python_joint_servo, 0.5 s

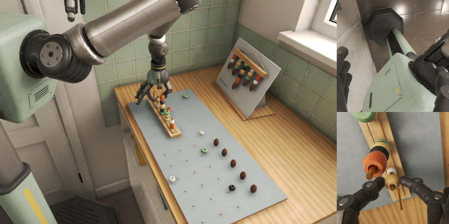R joints -40 129 18 123 -50 11 26, 418 -355 83, -2 3 -100, -50 86 3, 20, tips 0 -21 145, 23 87 140, 0 17 146, -23 87 140. L joints 162 -12 -95 82 -65 85 -127, 226 -169 481, -22 3 -98, -82 -55 16, 126, tips 0 76 145, 23 -74 147, 0 -74 147, -23 -74 147. Torso joints 754. Camera -411 -705 728, 73 27 -63, 35 -94 1
right.servo_j([-0.697, 2.250, 0.312, 2.152, -0.878, 0.195, 0.462])
right.gripper.move(0.020)
right.move_thumb(0.000, -0.021, 0.145)
right.move_index(0.023, 0.087, 0.140)
right.move_middle(0.000, 0.017, 0.146)
right.move_ring(-0.023, 0.087, 0.140)
left.servo_j([2.824, -0.203, -1.656, 1.428, -1.139, 1.475, -2.210])
left.gripper.move(0.126)
left.move_thumb(0.000, 0.076, 0.145)
left.move_index(0.023, -0.074, 0.147)
left.move_middle(0.000, -0.074, 0.147)
left.move_ring(-0.023, -0.074, 0.147)
torso.move(0.754)

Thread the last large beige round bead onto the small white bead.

right.servo_j([-0.731, 2.250, 0.311, 2.146, -0.856, 0.168, 0.461])
right.gripper.move(0.005)
right.move_thumb(0.000, -0.017, 0.144)
right.move_middle(0.000, 0.012, 0.145)
right.move_ring(-0.023, 0.088, 0.140)
